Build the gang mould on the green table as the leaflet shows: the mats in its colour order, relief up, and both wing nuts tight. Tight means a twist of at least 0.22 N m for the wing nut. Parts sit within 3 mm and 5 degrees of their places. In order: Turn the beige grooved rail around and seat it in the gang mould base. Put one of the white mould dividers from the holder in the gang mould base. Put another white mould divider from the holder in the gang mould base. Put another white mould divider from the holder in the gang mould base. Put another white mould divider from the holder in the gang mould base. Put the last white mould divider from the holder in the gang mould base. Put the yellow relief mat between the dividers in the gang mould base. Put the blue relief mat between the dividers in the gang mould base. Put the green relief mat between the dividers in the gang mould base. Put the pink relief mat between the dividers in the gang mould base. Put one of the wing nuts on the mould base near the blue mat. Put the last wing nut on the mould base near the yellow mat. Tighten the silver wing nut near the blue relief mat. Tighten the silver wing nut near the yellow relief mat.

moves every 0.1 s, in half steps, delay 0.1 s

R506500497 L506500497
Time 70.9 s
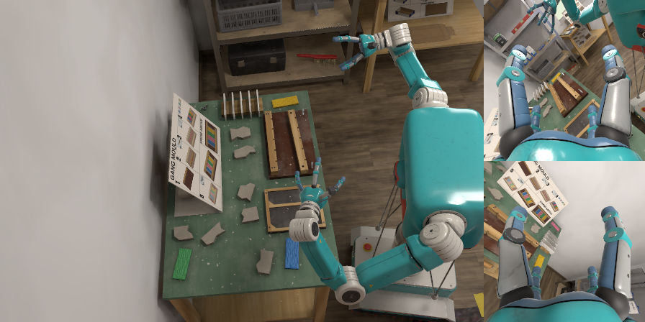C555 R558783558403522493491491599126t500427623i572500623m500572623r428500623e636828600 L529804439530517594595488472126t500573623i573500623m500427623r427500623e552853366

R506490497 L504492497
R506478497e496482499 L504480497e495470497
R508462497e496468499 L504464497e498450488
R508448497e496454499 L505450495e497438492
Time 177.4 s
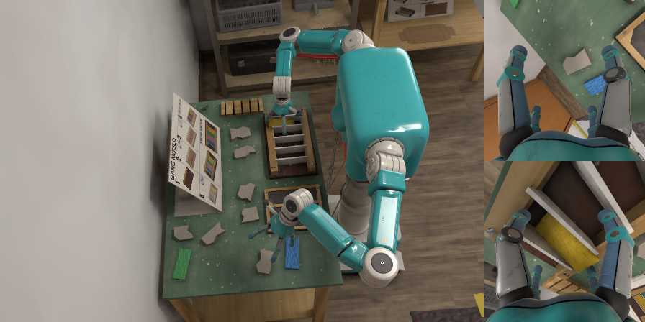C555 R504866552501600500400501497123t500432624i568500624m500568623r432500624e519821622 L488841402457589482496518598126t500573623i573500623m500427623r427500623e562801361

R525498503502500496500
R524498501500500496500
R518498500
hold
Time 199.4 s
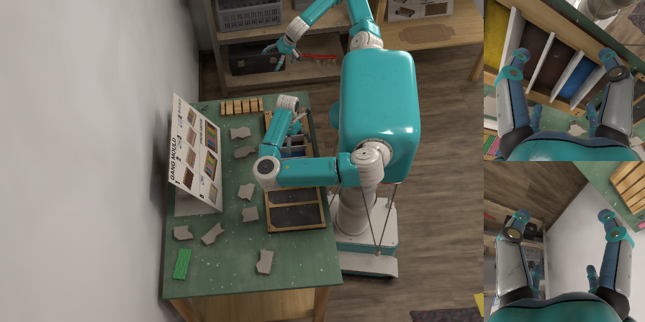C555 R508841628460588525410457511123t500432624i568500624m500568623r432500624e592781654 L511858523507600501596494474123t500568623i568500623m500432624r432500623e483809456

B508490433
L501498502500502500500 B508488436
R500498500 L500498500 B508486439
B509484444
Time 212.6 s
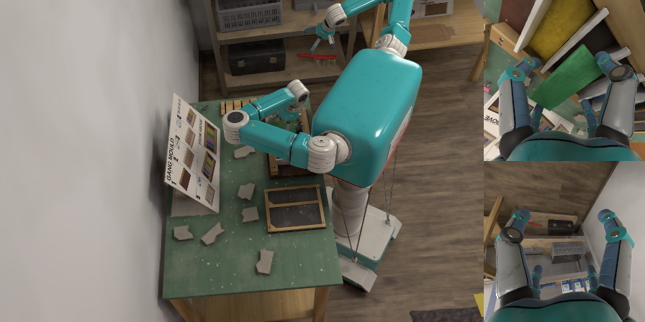C555 R549841647472588538420457542123t500432624i568500624m500568623r432500624e634782642 L503860537472596499596528505113t500563623i552500624m500437623r448500624e463799491

L502500500
hold
hold
hold
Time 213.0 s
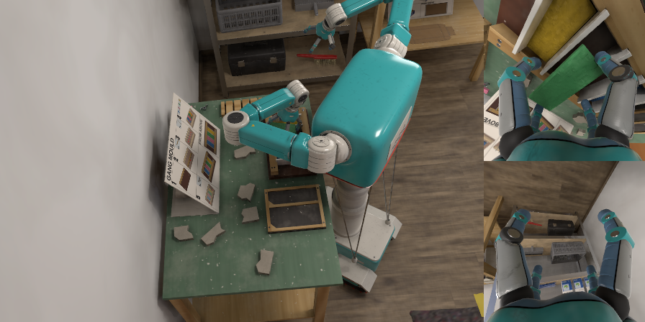C555 R549841647472588538420457542123t500432624i568500624m500568623r432500624e634782642 L503860537472596499596528505113t500563623i552500624m500437623r448500624e463799491

L500498500502500501500
L498498500504500501500
L500498500504500499500
hold
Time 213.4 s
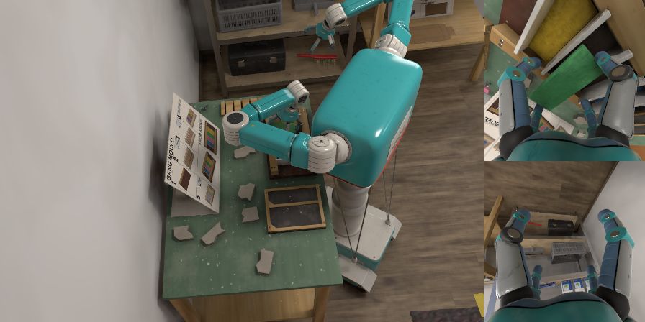C555 R549841647472588538420457542123t500432624i568500624m500568623r432500624e634782642 L503860537472596501596528506113t500563623i552500624m500437623r448500624e462799490

L502498500
hold
hold
L500498498
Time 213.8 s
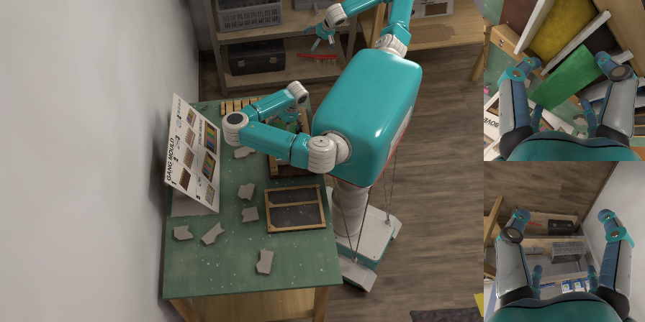C555 R549841647472588538420457542123t500432624i568500624m500568623r432500624e634782642 L503860537472596501596528506113t500563623i552500624m500437623r448500624e462799490

L500500500
L502500500500502500500
L502500500
L501502498
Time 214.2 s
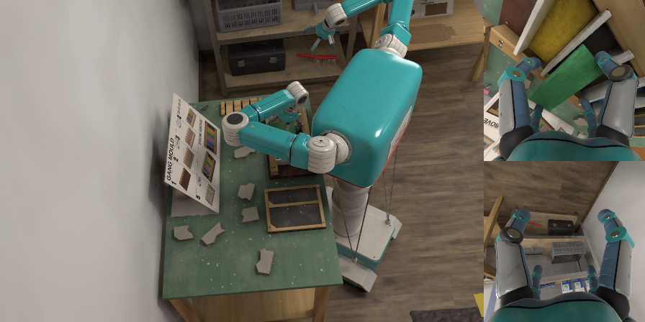C555 R549841647472588538420457542123t500432624i568500624m500568623r432500624e634782642 L503861537472596502596528505113t500563623i552500624m500437623r448500624e462799490

L501502498
L501502498
L500502502
L500502502
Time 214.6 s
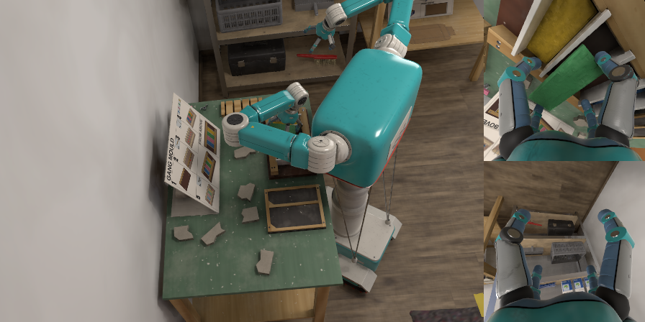C555 R549841647472588538420457542123t500432624i568500624m500568623r432500624e634782642 L503862537472596502596528505113t500563623i552500624m500437623r448500624e462800490

L502502500
L501504498
L501506498
L502508500
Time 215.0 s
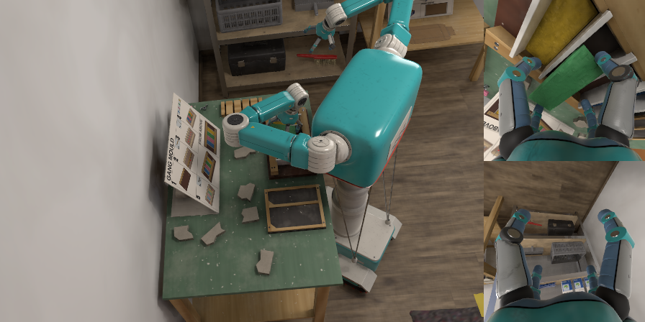C555 R549841647472588538420457542123t500432624i568500624m500568623r432500624e634782642 L503863537472596502596528505113t500563623i552500624m500437623r448500624e462801490

L500508500
L500508500
L501508498
L501508498
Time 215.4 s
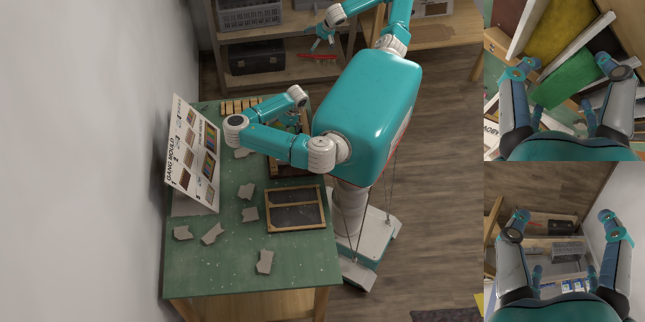C555 R549841647472588538420457542123t500432624i568500624m500568623r432500624e634782642 L503866537472596502596528505113t500563623i552500624m500437623r448500624e463802490

L502508500
L502506500
L502506500
L500508500
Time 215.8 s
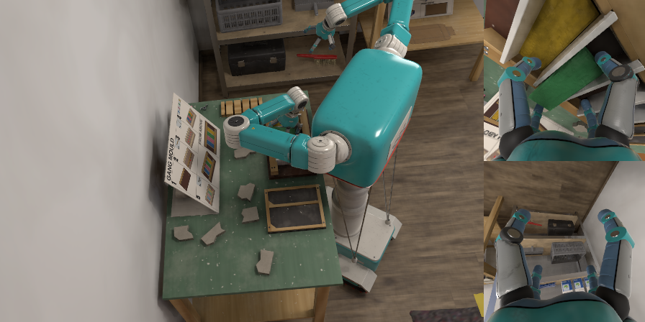C555 R549841647472588538420457542123t500432624i568500624m500568623r432500624e634782642 L503868537472596502596528505113t500563623i552500624m500437623r448500624e463804490

L500508500
L502508500
L502508500
hold
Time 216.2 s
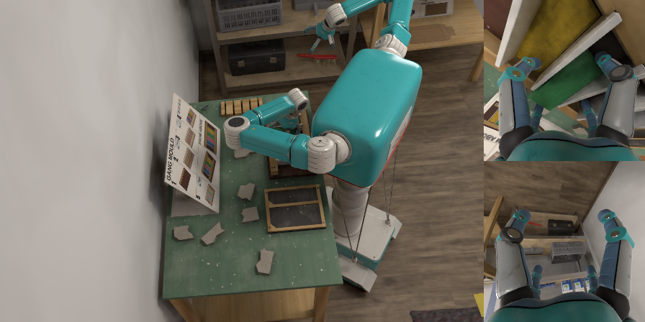C555 R549841647472588538420457542123t500432624i568500624m500568623r432500624e634782642 L503870537472596502596528505113t500563623i552500624m500437623r448500624e463805490

L501500498
hold
hold
L500498500
Lt500497501m500506501
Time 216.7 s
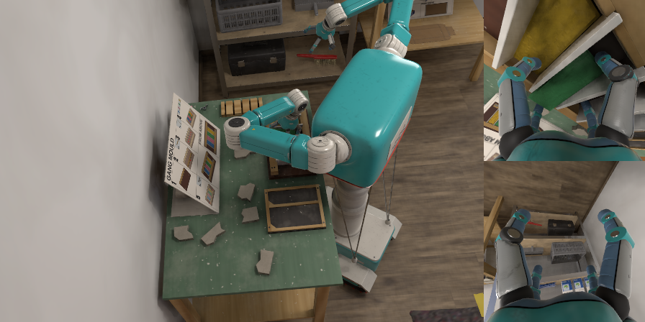C555 R549841647472588538420457542123t500432624i568500624m500568623r432500624e634782642 L503871537472596502596528505114t500564623i552500624m500437623r448500624e463805490

Lt500499500m500499500
Lt500501500i502500500m500498500r498500500
Lt500502500i503500500m500497500r497500500
Lt500504500i505500500m500496500r495500500
Lt500507500i512500500m500493500r488500500
Li513500499m500496500r488500499
Lm500501500r490500499
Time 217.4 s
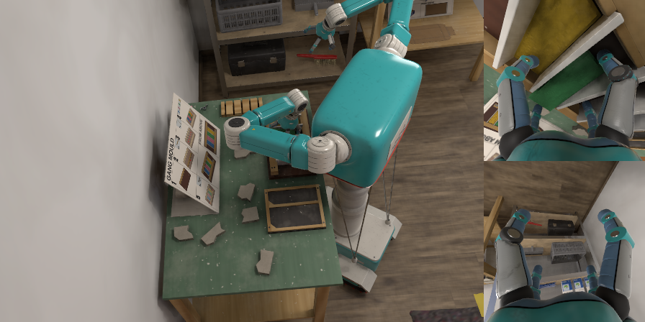C555 R549841647472588538420457542123t500432624i568500624m500568623r432500624e634782642 L503870537472596502596528505126t500569623i563500624m500429623r437500624e463805490

Li505500499
Lt500501499
L502498500500500498500
L502494500500500492500
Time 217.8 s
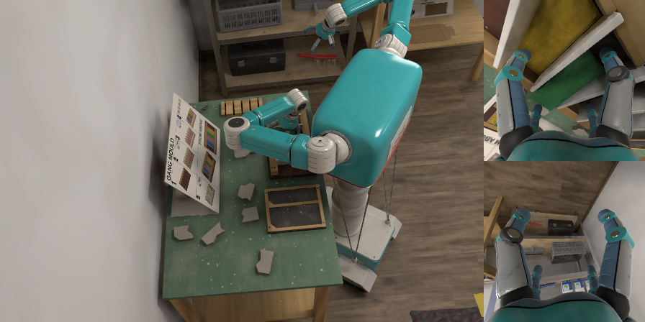C555 R549841647472588538420457542123t500432624i568500624m500568623r432500624e634782642 L503870537473596502596527505125t500570623i567500624m500432623r433500624e463805490

L502488500500500484500t500499500
L501484498498500478500t500498500
L501484498497502474500t500498501i501500500
L504484499499502473500
